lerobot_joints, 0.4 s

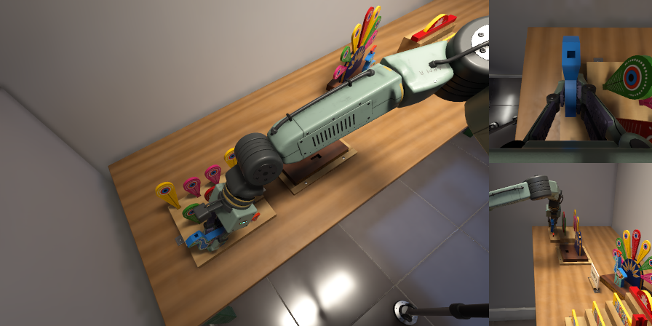R joints 35 109 -102 104 116 -42 164, 736 269 64, 13 53 -83, 97 -24 0, 15. Torso joints 585. Base. Camera 541 300 602, 44 -35 -83, -72 -68 -9
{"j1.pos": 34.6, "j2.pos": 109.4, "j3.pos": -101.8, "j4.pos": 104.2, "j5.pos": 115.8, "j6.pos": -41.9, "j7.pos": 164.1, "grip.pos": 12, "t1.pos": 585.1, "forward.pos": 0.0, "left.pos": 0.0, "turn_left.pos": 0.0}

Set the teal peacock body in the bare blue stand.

{"j1.pos": 34.8, "j2.pos": 109.7, "j3.pos": -101.0, "j4.pos": 104.1, "j5.pos": 116.2, "j6.pos": -42.6, "j7.pos": 164.1, "grip.pos": 0, "t1.pos": 585.2, "forward.pos": -0.1, "left.pos": -0.1, "turn_left.pos": 0.0}
